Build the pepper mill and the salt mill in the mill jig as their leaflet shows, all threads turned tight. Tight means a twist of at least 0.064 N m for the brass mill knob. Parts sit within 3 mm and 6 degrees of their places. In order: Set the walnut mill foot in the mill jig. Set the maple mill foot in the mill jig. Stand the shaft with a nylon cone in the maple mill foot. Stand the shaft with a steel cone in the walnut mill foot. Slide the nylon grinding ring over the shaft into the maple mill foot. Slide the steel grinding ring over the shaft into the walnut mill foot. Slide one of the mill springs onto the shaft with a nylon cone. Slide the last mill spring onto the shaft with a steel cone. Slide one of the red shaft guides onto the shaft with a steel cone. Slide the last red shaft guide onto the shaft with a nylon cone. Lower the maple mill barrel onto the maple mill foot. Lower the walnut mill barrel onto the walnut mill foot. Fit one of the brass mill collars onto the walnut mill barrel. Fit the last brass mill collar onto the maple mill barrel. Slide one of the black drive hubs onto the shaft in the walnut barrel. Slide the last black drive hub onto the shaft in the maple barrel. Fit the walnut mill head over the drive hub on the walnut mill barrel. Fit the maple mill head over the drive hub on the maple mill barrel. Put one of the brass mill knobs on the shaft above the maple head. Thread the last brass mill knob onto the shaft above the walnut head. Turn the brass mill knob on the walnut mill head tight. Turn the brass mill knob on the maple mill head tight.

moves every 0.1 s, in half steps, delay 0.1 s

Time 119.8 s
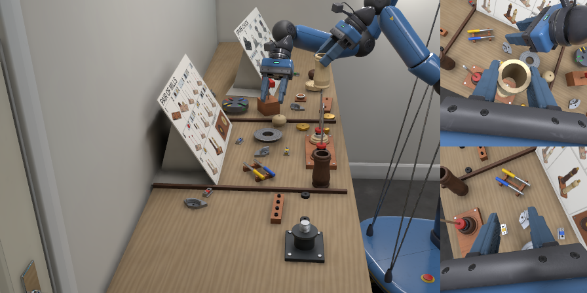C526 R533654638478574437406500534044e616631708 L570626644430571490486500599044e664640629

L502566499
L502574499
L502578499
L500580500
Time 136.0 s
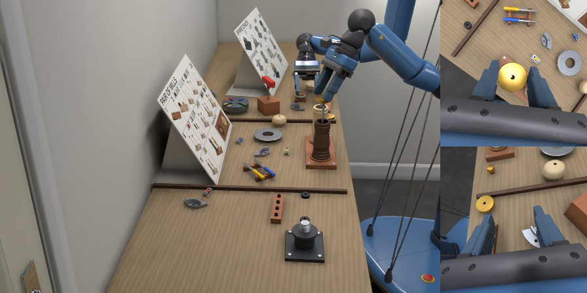C526 R573679716492558419400500510060e650641729 L566644616453587483466500594045e659639623

L501546502
L502566499
L501556497
L502538499
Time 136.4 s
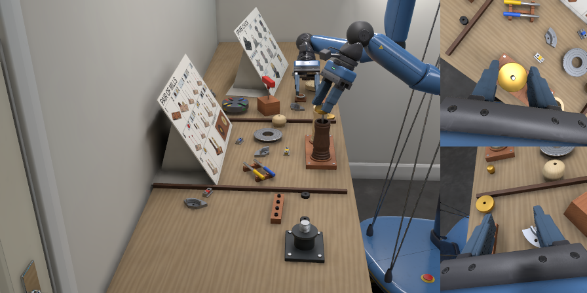C526 R573679716492557419400500510060e650641729 L567654616453587483465500594045e665640623

L500522500
L501516502
hold
hold
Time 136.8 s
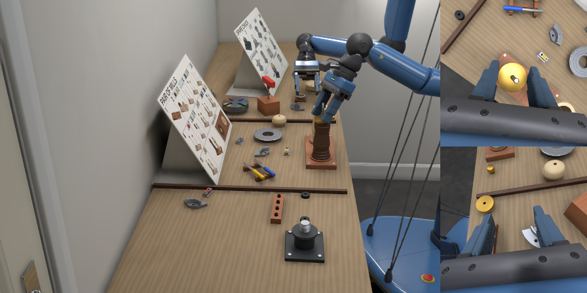C526 R573679716492557419400500510060e650641729 L567660616453587483465500594045e668641623

hold
R518502472500498500510 L500500500500500500515
R538506443500494500500
R552510425500494500500
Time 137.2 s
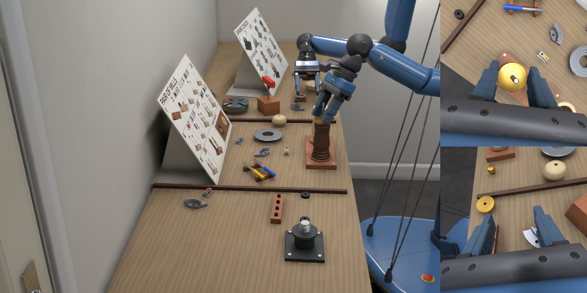C526 R575679714493557418400500509060e652642728 L567661616453587483465500594045e668641623

R558510416500494500500
R554508424
R540506444498496501500
R521504470
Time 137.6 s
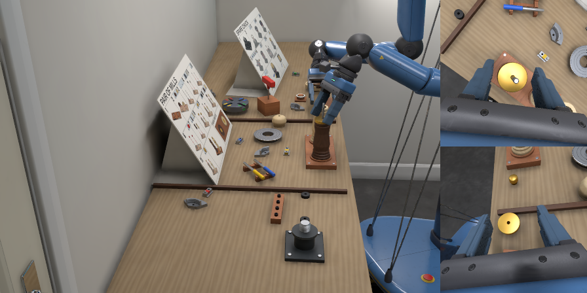C526 R587681697496558419400500505070e666641724 L567661616453587483465500594060e668641623

L498496501
R500500500 L498480501
L496464498500498500500
L489464486502488499500
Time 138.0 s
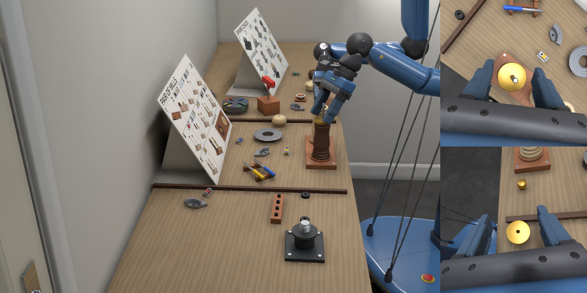C526 R589682693497557418400500504070e669641723 L567659616453587483465500594060e667640623

L477476472502478496488
L461500446503462493500
L453522421503446493500
L458540403504440495500
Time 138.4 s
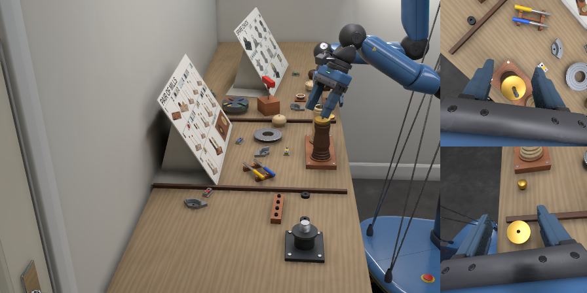C526 R590682693497557418400500504070e669641723 L562654610459588476450500586060e657638622

L468552397502440499500
L476564397498442501500
L480572404495444503500
L482576407493444504500
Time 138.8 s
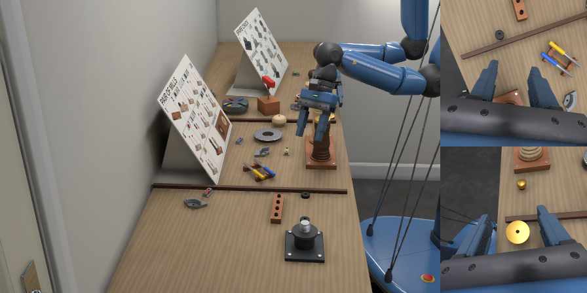C526 R589682693497557418400500504070e669641723 L554666588475589463417500556048e645634618

L482574412493446504500
L485562427494456502500
L489548445496468500500
L496526472498484501500
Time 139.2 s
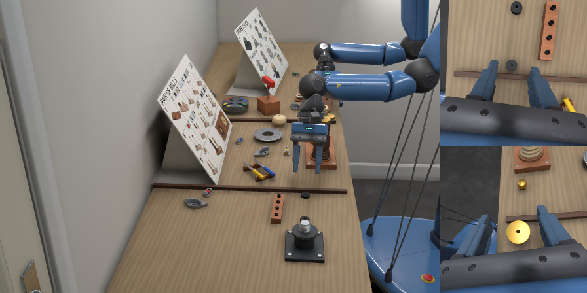C526 R589682693497557418400500504070e669641723 L550681569491587452402500520048e634628613

hold
hold
hold
R500522500500500500488 L500500500500500500500
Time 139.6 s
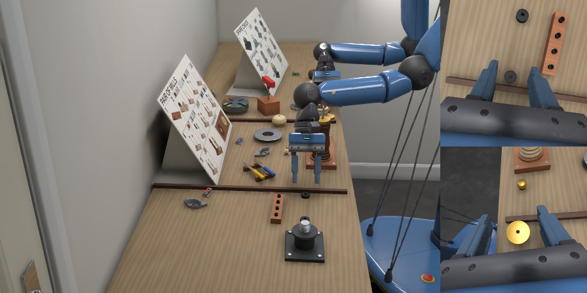C526 R589682693497557418400500504070e669641723 L550684565494587450401500513048e631626611

R498544501
R498546501
R501536502
R501520502
